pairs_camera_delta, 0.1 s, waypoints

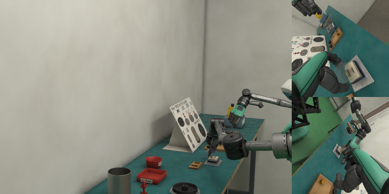R 524 183 2279, -31 93 22, -37 10 -92, 15, tips 17 26 106, 17 68 108, 7 43 74, -10 40 66, -22 39 59. L 359 302 2124, -29 92 26, -37 14 -92, 56, tips 15 -8 124, 24 -78 125, 6 -79 125, -10 -43 56, -22 -42 51. Base. Camera 696, 1 -99 -16

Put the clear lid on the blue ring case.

R: position x=+0 y=+0 z=+0 rotation rx=+0.1 ry=-0.1 rz=+0.8 grip=+1 thumb thumb_x=+0 thumb_y=+0 thumb_z=+0 index index_x=+0 index_y=+0 index_z=+0 middle middle_x=+0 middle_y=+0 middle_z=+0 ring ring_x=+0 ring_y=+0 ring_z=+0 little little_x=+0 little_y=+0 little_z=+0 | L: position x=-1 y=-2 z=+0 grip=-15 thumb thumb_x=+0 thumb_y=-12 thumb_z=+0 index index_x=-1 index_y=+6 index_z=+0 middle middle_x=+0 middle_y=+5 middle_z=-1 ring ring_x=+0 ring_y=+1 ring_z=+0 little little_x=+0 little_y=+0 little_z=+0 | base forward=+0 left=+0 turn_left=+0.0
